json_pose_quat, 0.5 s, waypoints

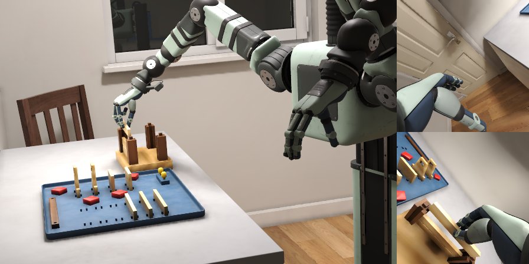R 347 -668 138, 6 -1 -100, 97 -24 6, 4, tips 12 31 105, 18 48 107, 4 48 106, -8 34 56. L 437 351 266, 0 0 -100, -100 0 0, 81, tips 13 10 103, 18 -89 104, 3 -89 105, -11 -90 102. Base. Camera 1144 1218 554, -48 -85 -22, -86 50 -7
{"right": {"position": [0.347, -0.668, 0.138], "rotation": [0.023, 0.788, 0.614, 0.022], "gripper": 0.004, "thumb": [0.012, 0.031, 0.105], "index": [0.018, 0.048, 0.107], "middle": [0.004, 0.048, 0.106], "ring": [-0.008, 0.034, 0.056]}, "left": {"position": [0.437, 0.351, 0.266], "rotation": [0.001, 0.707, -0.707, -0.001], "gripper": 0.081, "thumb": [0.013, 0.010, 0.103], "index": [0.018, -0.089, 0.104], "middle": [0.003, -0.089, 0.105], "ring": [-0.011, -0.090, 0.102]}, "base": [0.000, 0.000, 0.000]}

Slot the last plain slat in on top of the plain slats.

{"right": {"position": [0.346, -0.667, 0.134], "rotation": [0.024, 0.783, 0.621, 0.032], "gripper": 0.000, "thumb": [0.012, 0.047, 0.100], "index": [0.018, 0.042, 0.105], "middle": [0.004, 0.039, 0.102], "ring": [-0.008, 0.034, 0.055]}}
